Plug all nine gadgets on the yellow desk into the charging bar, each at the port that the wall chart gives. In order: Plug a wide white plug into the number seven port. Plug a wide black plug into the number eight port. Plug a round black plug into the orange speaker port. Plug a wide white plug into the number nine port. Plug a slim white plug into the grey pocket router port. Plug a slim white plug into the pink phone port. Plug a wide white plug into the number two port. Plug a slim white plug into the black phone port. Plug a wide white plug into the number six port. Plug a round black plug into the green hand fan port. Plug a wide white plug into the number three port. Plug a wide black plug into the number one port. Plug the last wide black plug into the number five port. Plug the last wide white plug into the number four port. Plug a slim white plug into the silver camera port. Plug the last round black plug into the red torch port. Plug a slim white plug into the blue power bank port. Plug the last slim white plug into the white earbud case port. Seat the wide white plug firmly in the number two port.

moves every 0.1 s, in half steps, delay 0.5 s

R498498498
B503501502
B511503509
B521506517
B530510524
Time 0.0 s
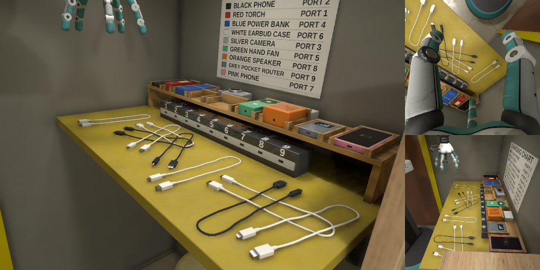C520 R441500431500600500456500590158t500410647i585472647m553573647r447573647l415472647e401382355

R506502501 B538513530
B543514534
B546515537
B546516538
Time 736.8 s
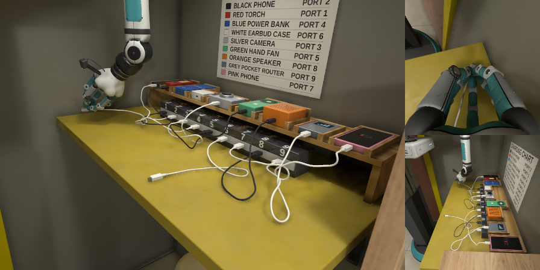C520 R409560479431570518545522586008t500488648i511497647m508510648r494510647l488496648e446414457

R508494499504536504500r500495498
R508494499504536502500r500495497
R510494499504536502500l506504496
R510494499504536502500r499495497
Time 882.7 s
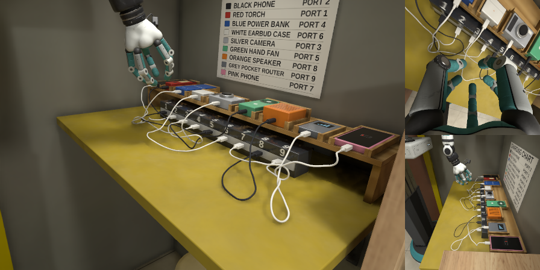C520 R471529448533591526535514407049t500467647i531490647m519526646r481526647l470490647e444371425

R480548534527498489500t500502500i499501500m500499500r501499500l502501500
R482548534529496489500t500504501i497501501m498498501r502497501l504501501
R490546533527496491500t500502501i499500502m499500502l501501502
R499542530525498493500t500504500i497501501m498498501r502497501l503501500
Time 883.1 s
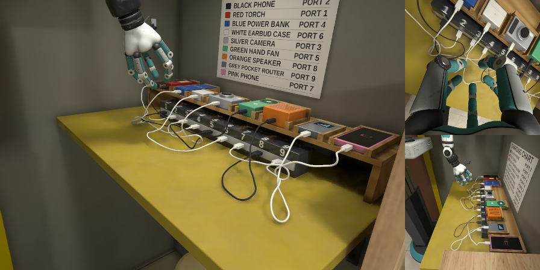C520 R469533451536587533537519409046t500469647i530490647m518526646r482525647l471491647e446377430

R505538527525500495500t500502499i497501499m498497499r502498499
R509536525525500497500t500507497i491503496m495492496r506492496l510503496
R511534523523498497500t500501500i498501500m500499500r501498500l501500500
R512532521521498496500t500501499i498501499m499499499r501498499l502501499
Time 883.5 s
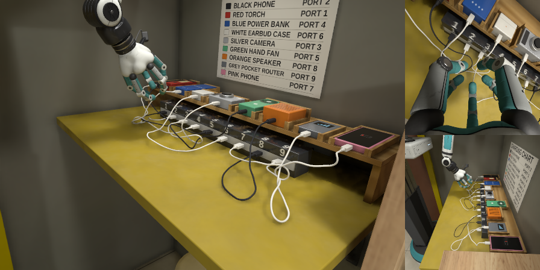C520 R466544460541576550540534415039t500474647i526491647m516523647r484522647l475492647e452395441

R508524517517500496500t500506498i491503496m494493496r505492496l509503496
R505514511510500497500t500499501i501500501m500500501r499501501l498499501
R502506504t500502499i496501498m498497498r503496498l504501498
Rt500496502i506498503m503504503r497505503l493498503
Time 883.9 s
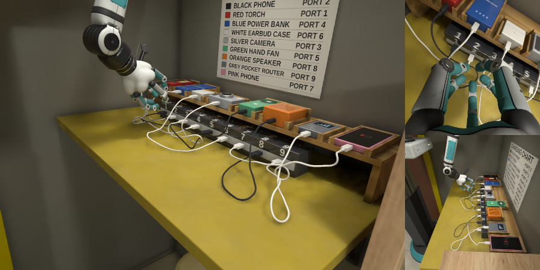C520 R468552467543565562542547422026t500479645i520493645m513517645r488517645l481494645e457412444

hold
hold
R507502505502500498500t500497501i504499501m502503501r497504501l496499501
R515506514503502494500
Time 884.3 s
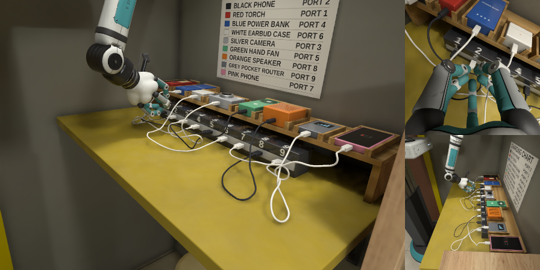C520 R470556470544559567543552426023t500480645i518494645m511516644r489515645l483494645e459420444

R522510523505504491500
R523514527505506491500
R520516520503504492500
R513514512503502494500
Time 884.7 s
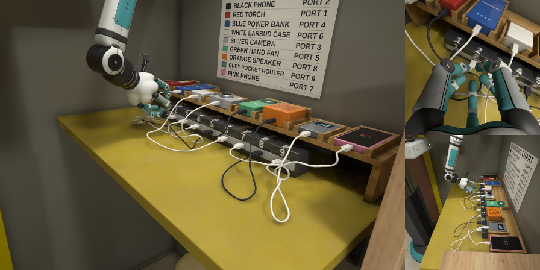C520 R470556470545558568543552427030t500477646i522493646m513519646r487518646l478493646e459421444

R507514505
R504516500t500501500i499500500m500499500r501499500l501500500
R502514498
R502510498t500502500l502500500
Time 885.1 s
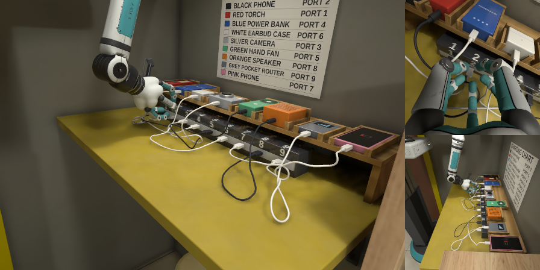C520 R475559476550553568544551427034t500475647i524492646m514520646r485520647l476493647e456426447

R500506498i499500500r500499500
R498504498t500505498i494502498m496495498r503496498l506502498
R496502498t500506498i492503497m495494497r504494497l508503497
R496502498t500506497i492503496m495493496r504493496l508504496
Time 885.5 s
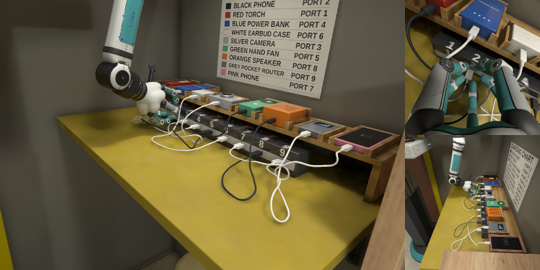C520 R476563477551552568545552427032t500476647i523492646m514520646r486519646l477492647e456430448

Rt500503499i495502498m497496498r502495498l505503498
R498502498t500502499l502502499
R498502496i499500500r501498500
R498502496t500501500r501498500
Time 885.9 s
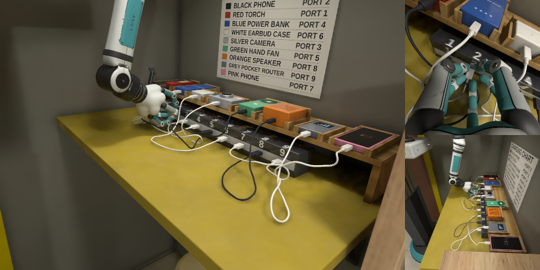C520 R476564477551552568545552427024t500481645i519494645m512516645r489517645l482493645e456431448

Rt500501500i499500500m499499500r501498500l501501500
R498500498t500502500i497501499m498498499r501497499l503502499
R498500498t500501500i499500500m499499500r500498500l501501500
Ri499500500
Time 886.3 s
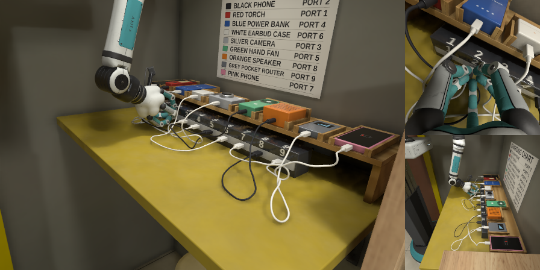C520 R475565477551552568545552427015t500484644i514496643m509512643r492513643l486495643e456432448

Rt500501500r500498500l500501500
Rm499499500l501501500
Ri499500500
hold
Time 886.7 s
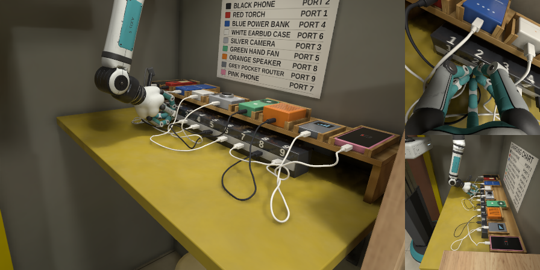C520 R475565477551552568545552427012t500486644i512496643m508511643r493512643l488495643e456432448

Rt500501500i499501500m499499500
Ri499501500
Rr501498500l501501500
Rr501498499l502502499
Rt500501499i498501499m499499499r501497499
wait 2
Rt500501500i499500500m499499500
hold
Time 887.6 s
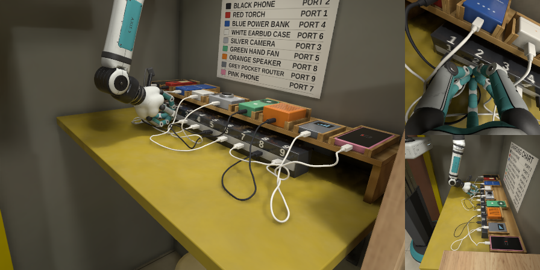C520 R475565477551552568545551427010t500487644i512496643m508510644r493511644l489495644e456432448

hold
hold
hold
Rm499499499
Ri498501499
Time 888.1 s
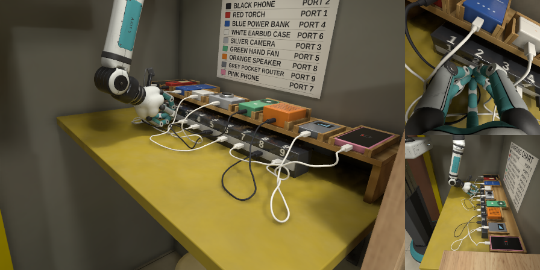C520 R475565477551552568545551427009t500487644i511496644m507510644r493510644l489496643e456432448

hold
hold
hold
hold
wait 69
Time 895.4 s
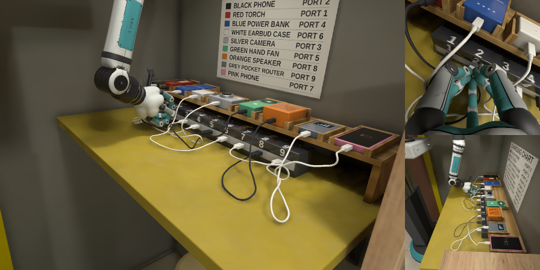C520 R475565477551552568545551427009t500487644i511496643m507510643r493510644l489496643e456432448

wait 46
R500496496
R498492496t500496502i505499503m503504503r497504503l495499503
R498492498498500500500l494498504
R500494500494500499500t500494502i507498503m504505503r496505503l493498503
R502494502494500501500l494498502
R500496502496498504500
R500496502496500502500t500496500i504498500m503504500r497504500l493498501
R502498502496502502500t500499500i501499500m501501500r499502500l495498501
R500500502494502501500t500496500i504499500m503503500r497505500l493497500
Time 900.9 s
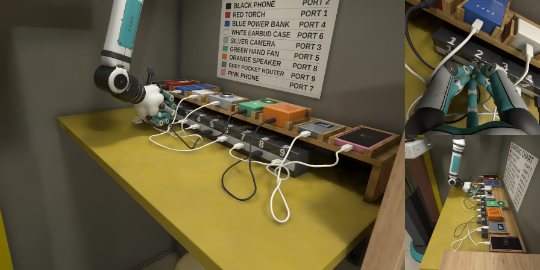C520 R475564477551553567545550426016t500484646i515496646m509513646r491513646l486495646e455430449

R500502500494500499500i503499500r497505500l494498500
R502506500496498502500m502502500r497505500l494498500
R502508498r498504501l495498501
R500506496498500502500r498504501
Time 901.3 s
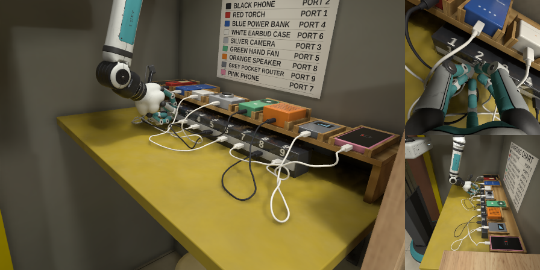C520 R475564477551556565544548424024t500479647i519494647m512516646r488516646l481494647e454428449

Rl497499502
Rr498503501
Rl498500502
Rr499501501
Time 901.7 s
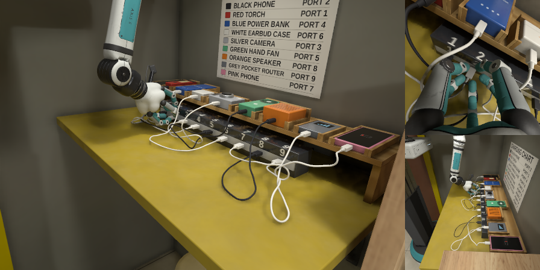C520 R476565478550559563544546423031t500476647i522493647m514518647r486519646l477492646e454427450

Rr499501502l499500501
Rt500501500i499500500m499499500r499501501l501501500
R498500502499504494500r499500500l501501499
R498498504497506488500t500504498i494502497m496495497r503495497l507503497
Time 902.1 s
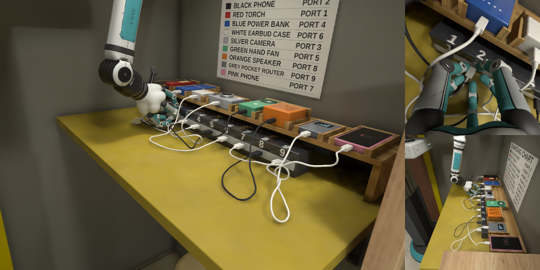C520 R475565478550560563544545422032t500476647i522493647m514519647r485521646l476492647e454427450

R498498504497506488500t500501500i499501500m499499500r501499500l502501500
R500498502499504492500t500502500i498501500m499499500r502497500l502501500
R500498500500504496500t500499501i501500501m501501501r499500501l499501501
Rt500505498i493502497m496494497r503494497l506503497
R502498498500500498500m495494497r503494497l507503497
Rr503494497
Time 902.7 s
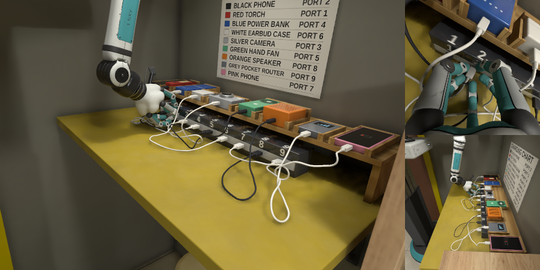C520 R475565479555558560544542420028t500479646i520493645m512516645r487519646l480492646e450429453

hold
R504498500t500502499i498501499m499498499r502495498l506504497
Rt500502499i497501498m499498498r502494497l507504496
Rt500503499i496501498m498497498r503493497l509505496
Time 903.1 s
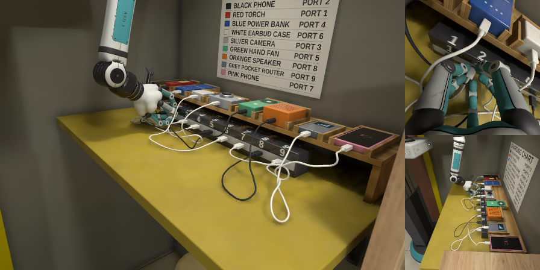C520 R475565479557557559543540419023t500481645i517495645m511514645r489518645l481493646e448429454

Rt500503499i496501498m498496498r503492496l510505495
Rt500503499i495502498m497496498r504491496l510506495
Rt500503499i495502498m497495498r504490495l511506495
Rt500504498i494503497m497495497r505489494l512507494
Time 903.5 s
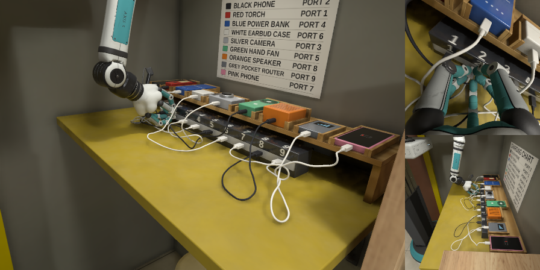C520 R475566479557557559544540419016t500484644i513496643m507510643r490517645l482492645e448429454

Rt500504498i494503497m497494497r505489494l512507494
Ri495502497m498495497r504490495l511506494
Rt500505498i493503496m497493496r505488494l513507493
Ri492503495m496492495r506487493l514508492
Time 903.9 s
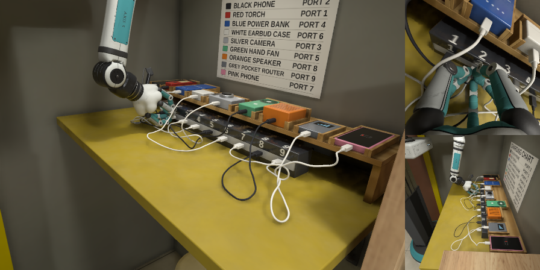C520 R475566478557557559544540419011t500487643i510496642m505508641r492515644l484492644e448429454

Rt500506497i490503494m495491494r506487492l515509491
Rt500504499i493502497m497494497r504490494l512507494
Rt500499500i499501500m500499500r501495497l506505497
Rt500498501i501500501m501500501r500496498l504505498
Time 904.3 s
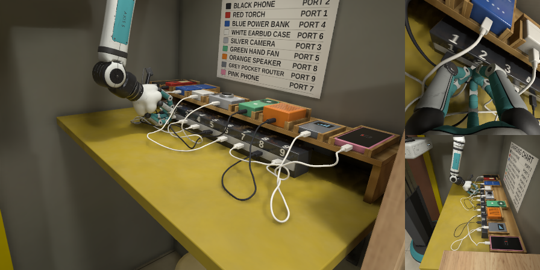C520 R475566478557557559544540419009t500488643i509497642m504508642r493514644l485492645e448429454

Rt500499500i500501500
Ri499501500r501495498l505504498
Rt500501500
hold
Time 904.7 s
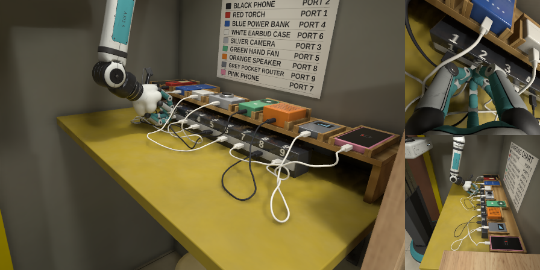C520 R474566478557558559544540419007t500489643i509497642m504508642r493513644l486492644e448429454

hold
hold
hold
hold
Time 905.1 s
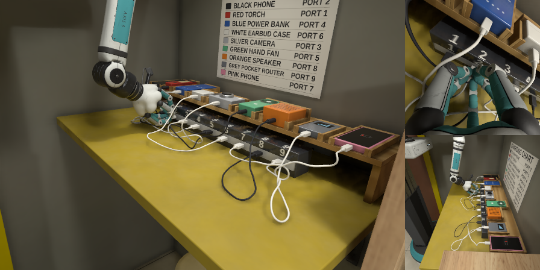C520 R475566478557557559544540419011t500487644i510496644m505509643r492514645l485493645e448429454

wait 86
R508496503
hold
hold
hold
hold
hold
hold
hold
hold
hold
hold
R508498503
hold
hold
hold
hold
hold
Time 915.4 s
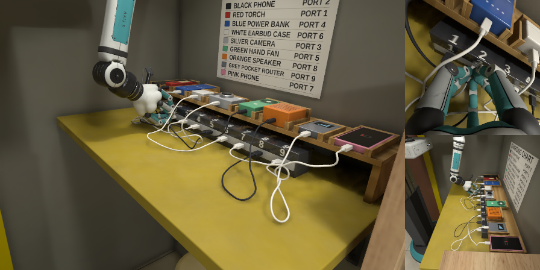C520 R475566478557557559544540419011t500487644i510496644m505509643r492514645l485493645e449429454

hold
hold
hold
hold
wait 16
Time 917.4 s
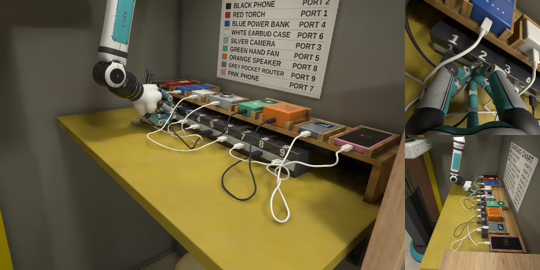C520 R475566479557557559544540419011t500487644i510496644m505509643r492514645l485493645e449429454

hold
hold
hold
hold
hold
hold
hold
hold
hold
hold
hold
hold
hold
R508496503
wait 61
R508496503
R510496503
R511494505
R513492506m500498499
R515494506
R515494508
hold
hold
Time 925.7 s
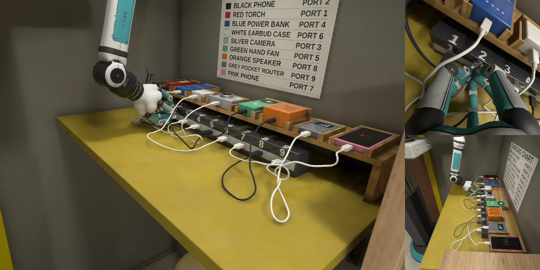C520 R475565479557558559544540419011t500487644i510496644m505509643r492515645l485494645e449429454

hold
hold
hold
hold
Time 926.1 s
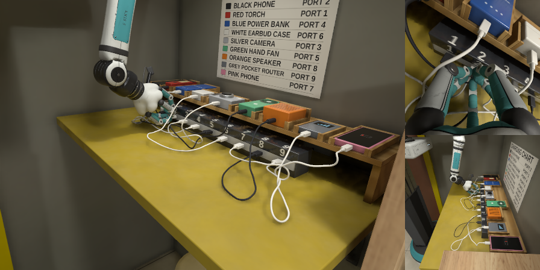C520 R475565479556558559544540419011t500487644i510496644m505509643r491515646l484494646e449428454

hold
hold
hold
hold
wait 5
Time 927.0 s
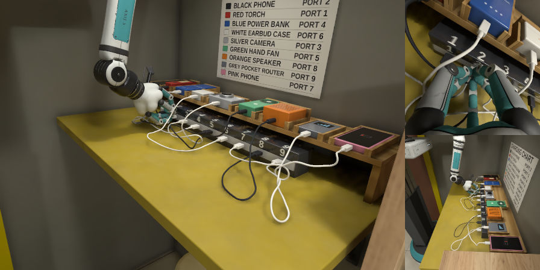C520 R475565479556558559544540419012t500487645i510496644m505509643r491515646l484495645e449428454

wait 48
R508498503
R502498500
R502498500
R502496500
R502494500t500499500i501500500m501500500r501496498l504502498
R502492498t500496501i505499502m504504502r499498500l500501500
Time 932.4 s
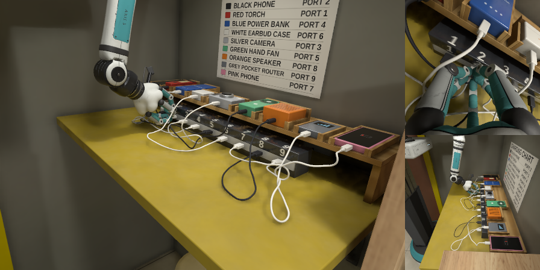C520 R475565479556558559544540419012t500487645i510496644m505509643r491515646l484495645e449428454

R502488498t500492502i510497503m507508503r496502501l494499501
R500486496t500495502i507498503m505506503r497500501l497499502
R496484496t500494501i508498501m505506502r496503500l494498501
R493480493t500495500i506498500m504505500r497503499l495498500
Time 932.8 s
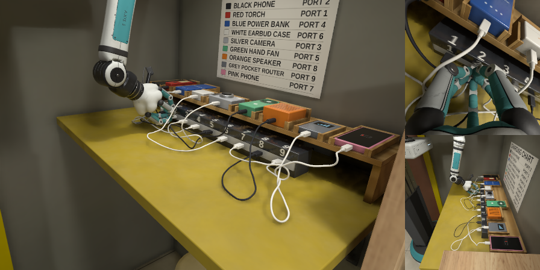C520 R475565478557557559544540419011t500487645i510496644m505509643r492515646l485495645e449428454

R491476491m503504500
R491476489r499502500
R490480483502498504500t500498500l499500500
R490484479501496508500
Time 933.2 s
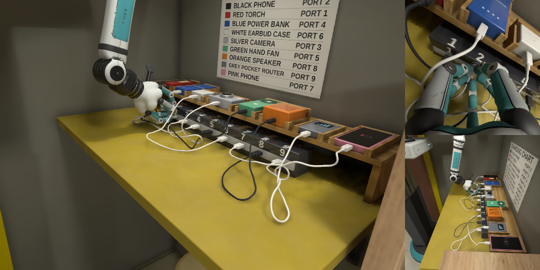C520 R475563478557557559544540419024t500480646i518494647m511515646r488517647l481494647e448426454

R487482470501494510500
R484478464503492512500
R485480468503492512500t500501500
R491486475501494510500
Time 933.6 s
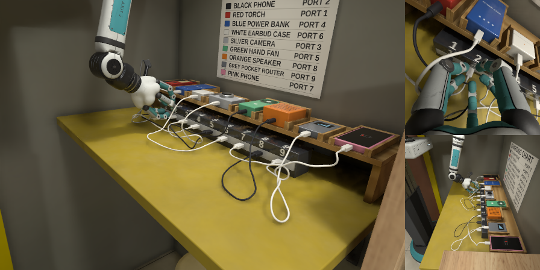C520 R473558477557557559544540419032t500476646i523493646m514519646r485520646l477492646e448422454

R495492487
hold
R498498498
hold
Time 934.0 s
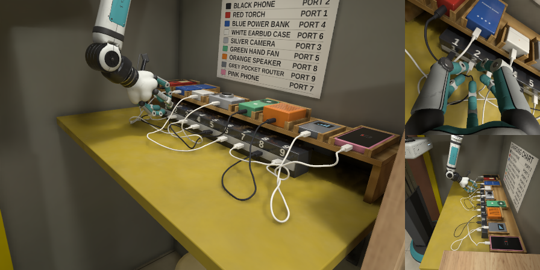C520 R470554470549561562544545422034t500475646i523492646m514520646r485520647l477492646e454417448

R500496496t500499500m501501500
R499490490496500502500
R494480483492500501500i501500500r500501500l499500500
R491468473486502502500
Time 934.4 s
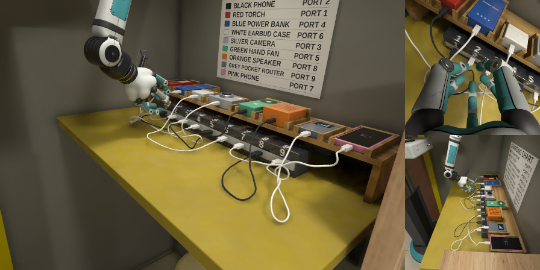C520 R469553469546562563544546423033t500476646i523492646m514520646r485520647l477492646e456415446

R488458464479502504500t500499500m501501500r499501500
R491454459477500503500
R497456451478500501500t500498500i502499500r499501500l498499500
R519464442481500504500
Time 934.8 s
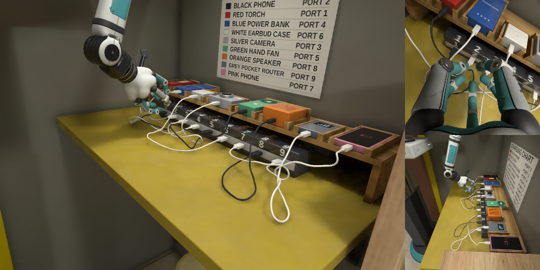C520 R469552467546564562544545422034t500475646i523492646m515520646r485520647l477492646e456412445

R542474432485502504500m501501500r499501500l498499500
R559482422487502505500t500499500r499501500
R566484419489502507500t500498500i502499500m501502500r499502500l498499500
R568484417489502507500
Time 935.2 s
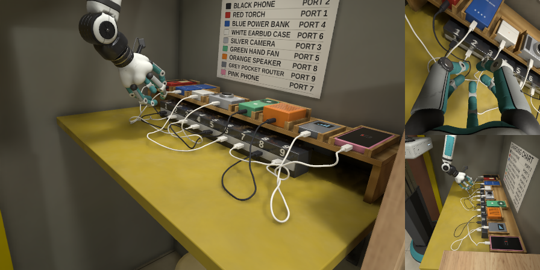C520 R466543459544574551542533416036t500474646i524492646m515521646r485521647l476492646e452396441

R566486419489502507500t500498500i502499500m501502500r499502500l498499500
R566486419489500505500
R566486419489500505500t500499500i502500500m501502500r499501500l498500500
R565486421489502505500r499501500
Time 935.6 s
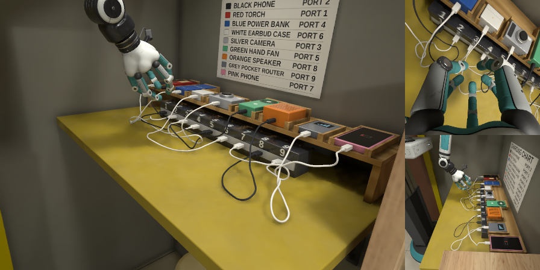C520 R476539444542580542541525412039t500472646i526492646m516522646r484522647l474491646e461386421

R561486426489502505500
R549488443491502505500
R531494461494502503500
R514496481
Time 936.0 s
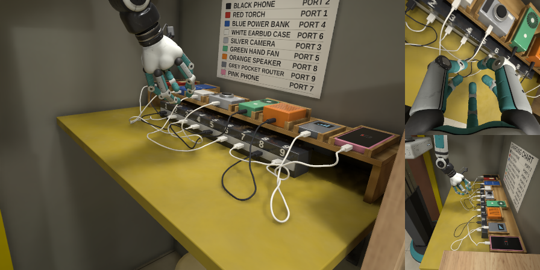C520 R491536426539585536539520410043t500470646i528491646m517524646r483524647l472491646e466380401

R502496496498500500500
hold
hold
hold
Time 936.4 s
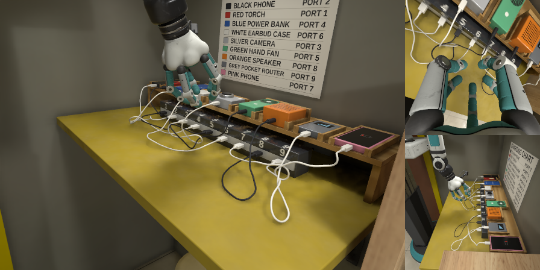C520 R503534411536589529538515409045t500470646i529491646m518525646r482525647l471491646e466377390

hold
hold
R496498500
hold
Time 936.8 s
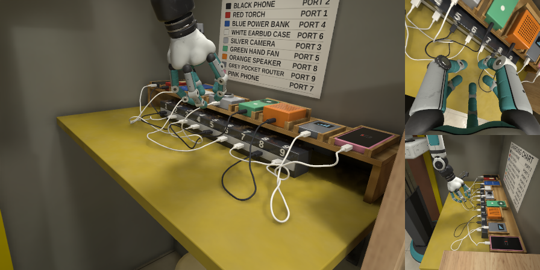C520 R504533410535589528538514408045t500470646i529491646m518525646r482525647l471491646e465377390

hold
R498500500
hold
R491498507500504500500
R477496522502510498500
R461496540502518496500
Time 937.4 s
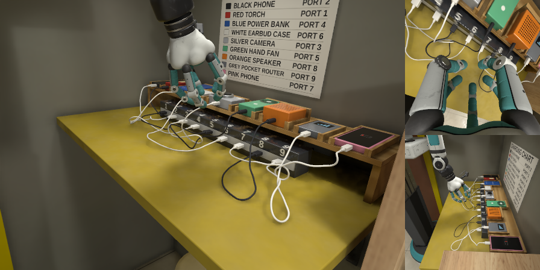C520 R504533410535589528537514408045t500470646i529491646m518525646r482525647l471491646e465377390

R445496558502526496500
R436496569502532496500
R432496571500534496500
R436496567500532496500
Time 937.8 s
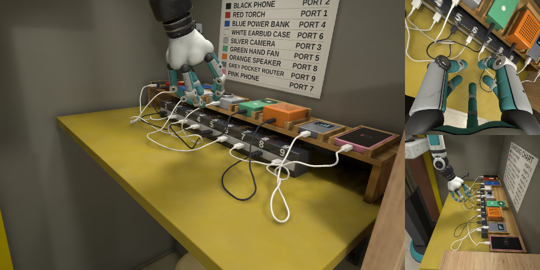C520 R502533413537589528534515407045t500470646i529491646m518525646r482525647l471491646e465377393

R448496550502524496500
R464498532502516498500
R483498512500508500500
R496498502
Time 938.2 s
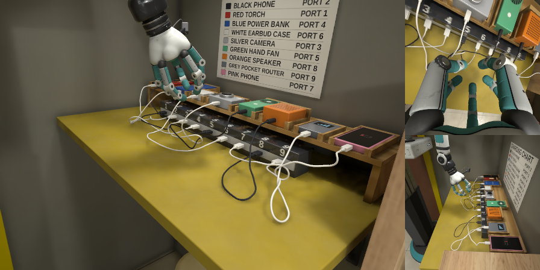C520 R489533427544588519513515402045t500470646i529491646m518525646r482525647l471491646e458376413

hold
hold
hold
hold
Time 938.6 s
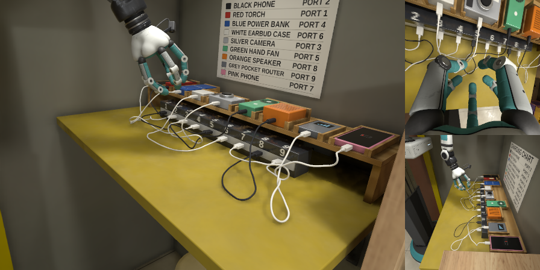C520 R481532435548587513500515401045t500470646i529491646m518525646r482525647l471491646e450376425

R502500496
hold
hold
R500498498
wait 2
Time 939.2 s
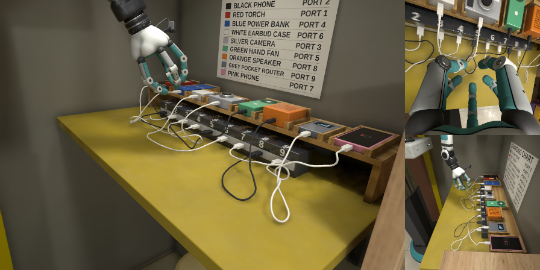C520 R481532435548587513500515401045t500470646i529491646m518525646r482525647l471491646e450376425

hold
hold
hold
hold
